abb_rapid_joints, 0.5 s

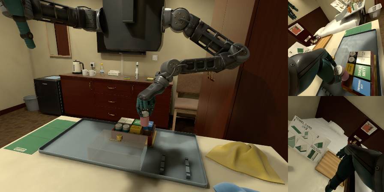R joints 90 33 -83 94 -122 79 -118, 629 -91 1212, 0 0 -100, 100 0 0, 96, tips 15 -12 123, 21 106 124, 4 106 125, -13 107 122. L joints 0 64 -46 139 25 -48 22, 303 143 950, 2 -1 -100, -69 72 -2, 16, tips 15 -26 124, 16 -68 125, 7 -45 63, -11 -43 56. Torso joints 489. Camera 862 239 1204, -94 -18 -30, -20 98 4
T_ROB_R: MoveAbsJ [89.9,32.8,-83.1,93.9,-122.1,78.7,-117.6], vmax, fine, tool0;
T_ROB_R: g_MoveTo 96.0;
T_ROB_R: Set_thumb [14.9,-12.0,123.1];
T_ROB_R: Set_index [21.1,105.6,124.2];
T_ROB_R: Set_middle [3.9,106.3,125.3];
T_ROB_R: Set_ring [-12.6,106.7,121.6];
T_ROB_L: MoveAbsJ [0.1,64.1,-46.2,138.8,24.9,-48.1,22.1], vmax, fine, tool0;
T_ROB_L: g_MoveTo 15.9;
T_ROB_L: Set_thumb [15.2,-25.5,124.1];
T_ROB_L: Set_index [15.6,-67.7,125.3];
T_ROB_L: Set_middle [6.8,-45.2,62.8];
T_ROB_L: Set_ring [-10.7,-42.8,55.8];
Set_torso [489.2];

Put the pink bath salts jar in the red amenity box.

T_ROB_R: MoveAbsJ [89.9,32.7,-83.2,93.8,-122.1,78.8,-117.6], vmax, fine, tool0;
T_ROB_L: MoveAbsJ [-2.4,64.4,-47.1,134.1,23.0,-42.4,21.1], vmax, fine, tool0;
T_ROB_L: g_MoveTo 0.4;
T_ROB_L: Set_thumb [17.0,-42.3,119.9];
T_ROB_L: Set_index [17.8,-50.9,120.4];
T_ROB_L: Set_middle [6.8,-44.4,63.4];
T_ROB_L: Set_ring [-10.7,-42.8,55.7];
